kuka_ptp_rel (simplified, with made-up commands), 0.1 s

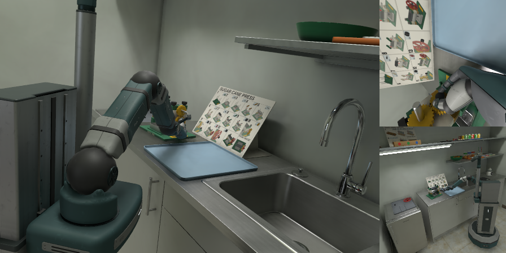R joints -85 52 77 -23 160, 134 819 1001, -13 94 31, 31 33 -89, 9, tips 15 29 124, 16 62 126, 6 43 68. Torso joints 571. Base. Camera 367 -656 1371, -13 96 -25, 98 16 12

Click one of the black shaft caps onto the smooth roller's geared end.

PTP_REL {A1 -0.04, A2 0.03, A3 -0.12, A4 0.09, A5 0.01}
GRIP(0.0)
